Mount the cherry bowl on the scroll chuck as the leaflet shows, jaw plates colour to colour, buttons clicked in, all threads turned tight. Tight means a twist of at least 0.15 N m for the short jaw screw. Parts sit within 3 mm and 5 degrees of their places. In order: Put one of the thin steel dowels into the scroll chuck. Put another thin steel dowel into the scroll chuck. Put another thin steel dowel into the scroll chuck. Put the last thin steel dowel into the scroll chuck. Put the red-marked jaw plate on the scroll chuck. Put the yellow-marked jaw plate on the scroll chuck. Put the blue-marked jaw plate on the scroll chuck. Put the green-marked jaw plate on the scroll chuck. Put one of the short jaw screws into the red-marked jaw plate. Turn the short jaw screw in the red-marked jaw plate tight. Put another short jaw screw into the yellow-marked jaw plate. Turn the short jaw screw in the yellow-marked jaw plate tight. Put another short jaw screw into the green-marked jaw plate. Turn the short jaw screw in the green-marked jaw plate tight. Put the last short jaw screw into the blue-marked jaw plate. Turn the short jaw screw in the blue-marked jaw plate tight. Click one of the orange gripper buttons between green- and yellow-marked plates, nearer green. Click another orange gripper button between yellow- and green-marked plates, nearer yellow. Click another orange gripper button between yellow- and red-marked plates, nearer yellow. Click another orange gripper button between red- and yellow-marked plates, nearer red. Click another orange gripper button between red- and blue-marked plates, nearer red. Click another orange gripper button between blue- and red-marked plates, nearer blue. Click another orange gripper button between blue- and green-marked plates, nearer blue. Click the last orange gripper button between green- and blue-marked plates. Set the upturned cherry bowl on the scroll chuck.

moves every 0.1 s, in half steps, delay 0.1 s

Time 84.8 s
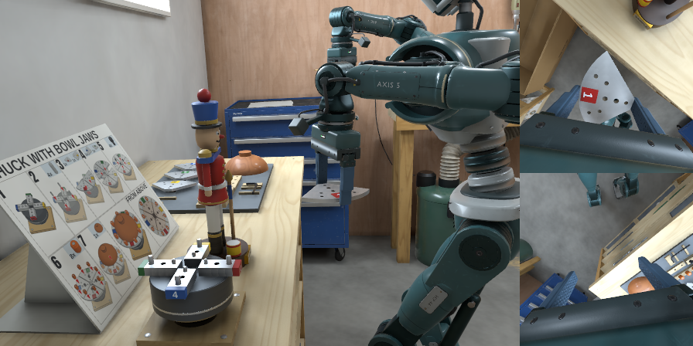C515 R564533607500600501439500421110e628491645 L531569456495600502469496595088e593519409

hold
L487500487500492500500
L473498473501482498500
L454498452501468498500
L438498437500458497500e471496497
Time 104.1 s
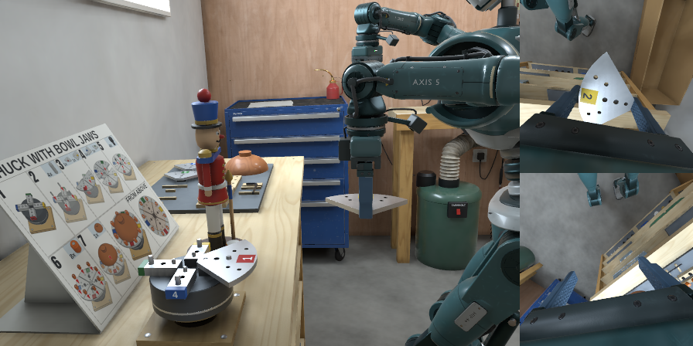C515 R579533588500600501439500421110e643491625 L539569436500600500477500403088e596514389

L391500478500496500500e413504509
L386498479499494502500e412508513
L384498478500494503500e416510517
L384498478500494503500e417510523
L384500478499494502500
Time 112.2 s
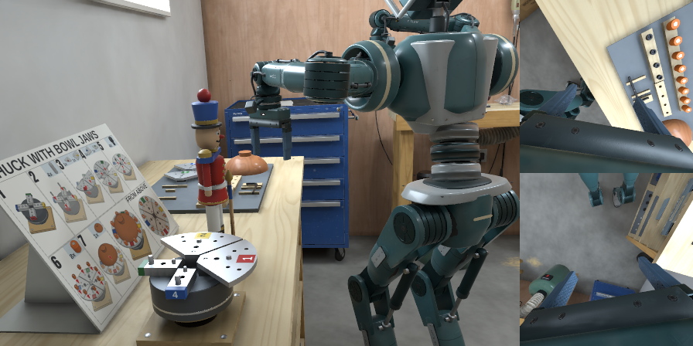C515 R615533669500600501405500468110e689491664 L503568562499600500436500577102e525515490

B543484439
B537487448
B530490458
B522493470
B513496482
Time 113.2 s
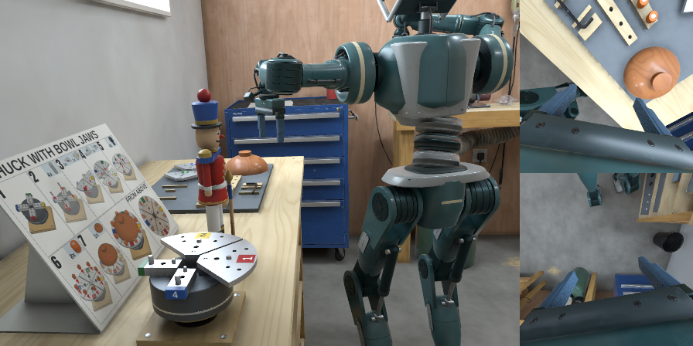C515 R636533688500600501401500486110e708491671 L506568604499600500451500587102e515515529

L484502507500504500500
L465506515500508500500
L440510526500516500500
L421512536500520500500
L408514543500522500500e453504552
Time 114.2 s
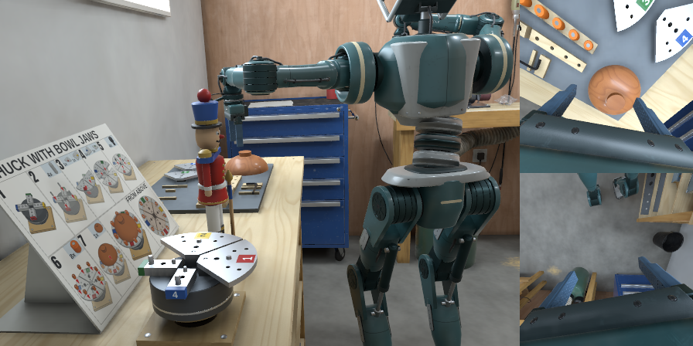C515 R636533688500600501401500486110e708491671 L472573620500600500480500598102e497516551

L401516545502524501500
L402518544500526503500
L403528542500524503500
L407536541502522501500
L420540538500520500500
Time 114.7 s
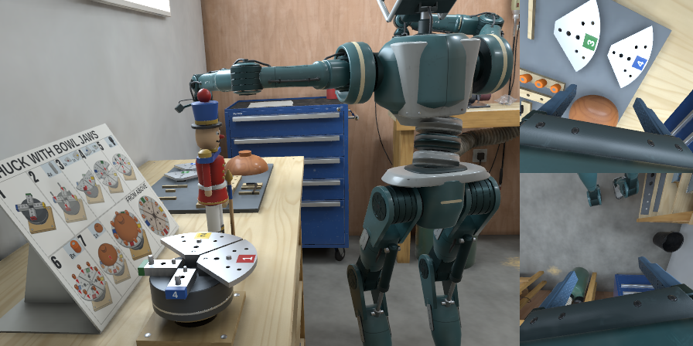C515 R636533688500600501401500486110e708491671 L445580632500600500503500600102e489518572

L435540529499518502500
L459540518500512503500
L480536509
L493526502
L497516500
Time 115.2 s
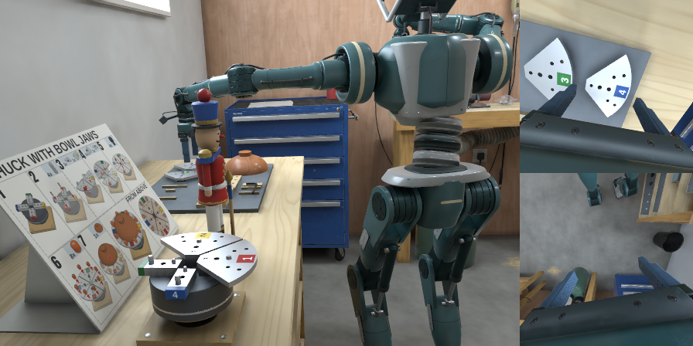C515 R636533688500600501401500486110e708491671 L435589636500600500512500599102e487521584

L500508500
hold
hold
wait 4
L498500499
hold
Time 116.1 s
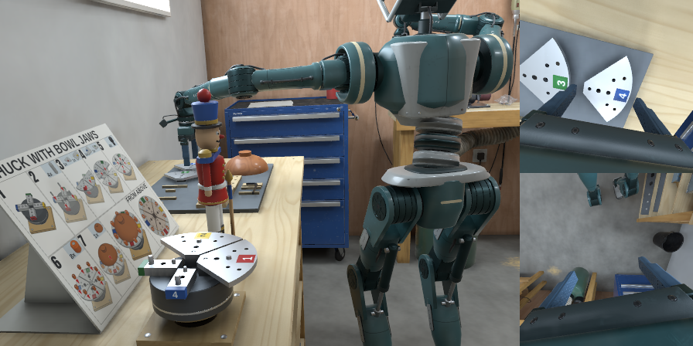C515 R636533688500600501401500486110e708491671 L435590636499600500512500599102e487521584

hold
hold
L500512500
L502522501
L502526501
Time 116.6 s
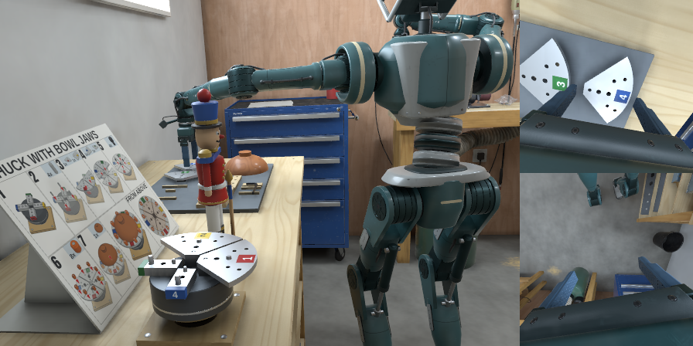C515 R636533688500600501401500486110e708491671 L435592636499600500512500599102e487521585

L500524500
L500516500
L500510500
hold
L498502499
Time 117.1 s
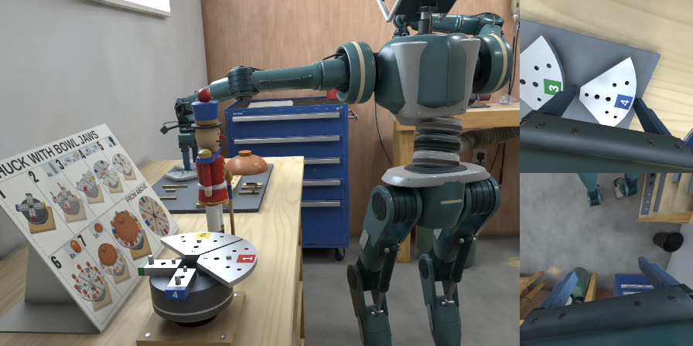C515 R636533688500600501401500486110e708491671 L435596636499600500512500599102e487522586

L500500500500500500460
L500500500500500500460
L500500500500500500460
L498500499500500500460
L500500500500500500490
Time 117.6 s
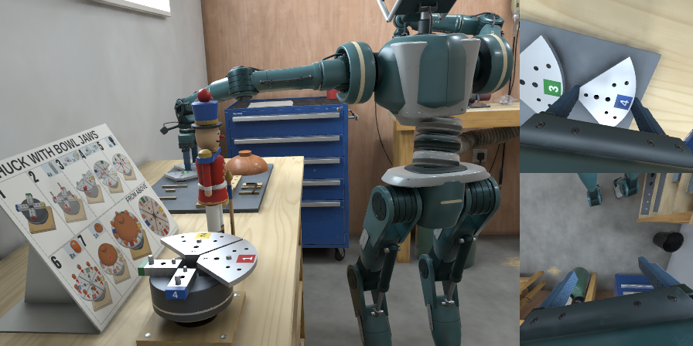C515 R636533688500600501401500486110e708491671 L435596636499600500512500599088e487522586

L500500500500500500490
L500500500500500500490
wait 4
L500482500
L502462501
L511446499500498500500
L527440496
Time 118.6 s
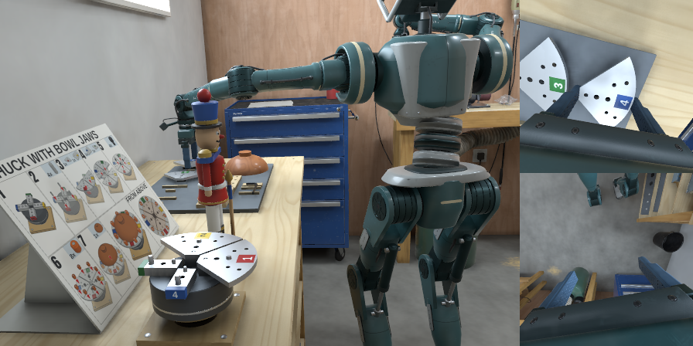C515 R636533688500600501401500486110e708491671 L436589636499600500511500599088e487521583

L551436488500496500500
L574438483501494498500
L593450478501492498500e515492422
L604464477500492497500e518496427
L611478475498492499500e523498428
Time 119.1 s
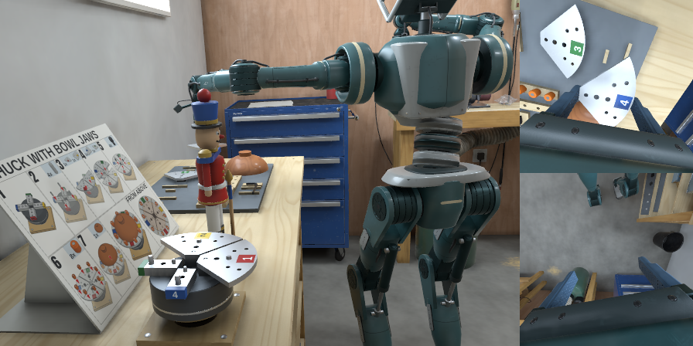C515 R636533688500600501401500486110e708491671 L455577632499600500506500600088e491518565

L612484473500492500500e523496437
L612486473500492497500
L614484474500492497500
L614486474500492497500
L614486474501492498500e523500459
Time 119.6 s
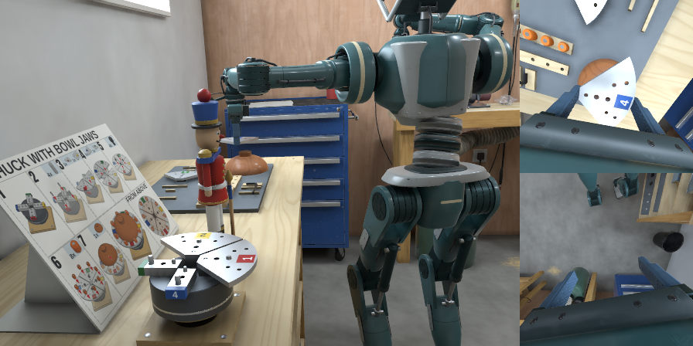C515 R636533688500600501401500486110e708491671 L484572625499600501499499600088e497516551

L611486475501492498500e521506465
L608486475498492499500
L592488479498494499500
L572490484500496497500
L547494490500496497500
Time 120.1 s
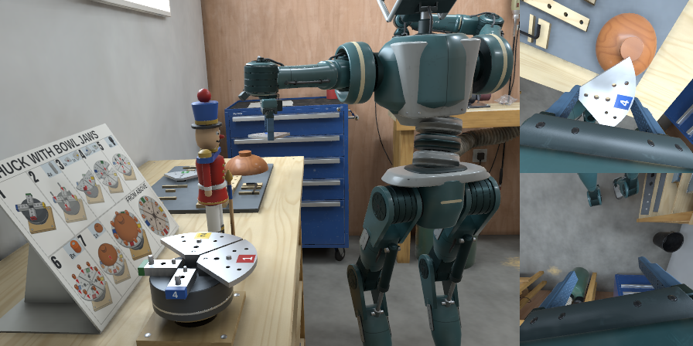C515 R636533688500600501401500486110e708491671 L508569620499600501493499600088e501516544

L529498493
L514498496
hold
hold
L499500502
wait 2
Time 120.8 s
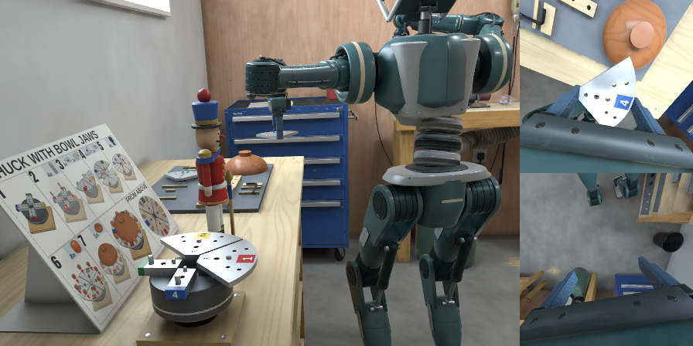C515 R636533688500600501401500486110e708491671 L512569619500600501492499600088e501516544

B498501503
B493504511
B485508522
B477512535
B469515546
